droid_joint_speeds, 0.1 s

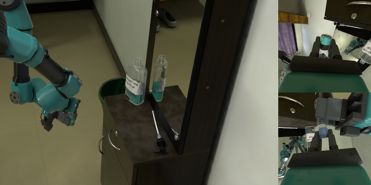R joints -4 66 85 72 18 -127, 690 -16 116, 36 60 -71, -86 52 0, 22. L joints -6 80 103 -30 -65 -18, 685 -20 53, 72 -65 -25, 67 74 0, 26. Camera 643 -1311 1254, 17 75 -63, 98 -16 8

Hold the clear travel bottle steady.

[0.06, -0.02, 0.12, 1.01, -0.24, -0.66, 0.87, 0.00, 0.00, 0.00, 0.00, 0.00, 0.00, 1.00]
